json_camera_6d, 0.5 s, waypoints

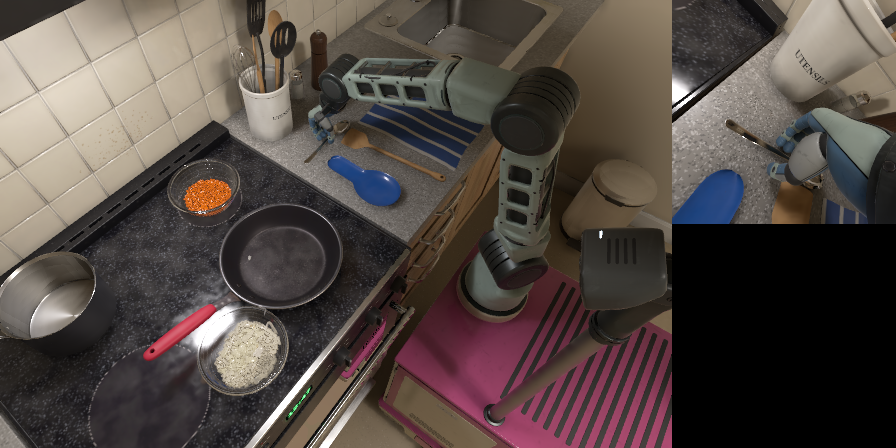R -28 -227 1161, 21 68 70, -69 -40 60, 24, tips 12 21 104, 18 58 106, 3 58 105, -10 58 102, -23 60 92. Camera 857, 0 -57 -82
{"arm": {"position": [-0.028, -0.227, 1.161], "rotation": [-0.691, 0.612, -0.384, -0.690, -0.403, 0.601], "gripper": 0.024, "thumb": [0.012, 0.021, 0.104], "index": [0.018, 0.058, 0.106], "middle": [0.003, 0.058, 0.105], "ring": [-0.010, 0.058, 0.102], "little": [-0.023, 0.060, 0.092]}}

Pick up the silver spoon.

{"arm": {"position": [-0.029, -0.216, 1.181], "rotation": [-0.690, 0.614, -0.383, -0.691, -0.402, 0.600], "gripper": 0.023, "thumb": [0.012, 0.021, 0.104], "index": [0.018, 0.057, 0.105], "middle": [0.003, 0.058, 0.105], "ring": [-0.010, 0.059, 0.102], "little": [-0.023, 0.059, 0.092]}}
